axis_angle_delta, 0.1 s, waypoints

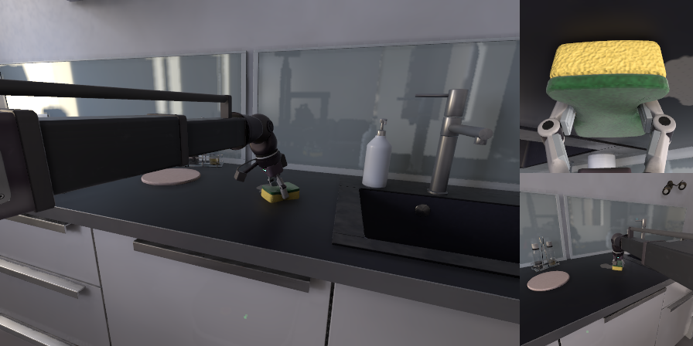R 882 -223 937, 26 -26 -93, 71 70 0, 47. Camera 212 -385 1174, 92 31 -26, 32 -95 2

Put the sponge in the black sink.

position: -0.7 -0.7 0.0; rotation: -0.94 -0.01 -0.33 0.5; gripper: 4.5
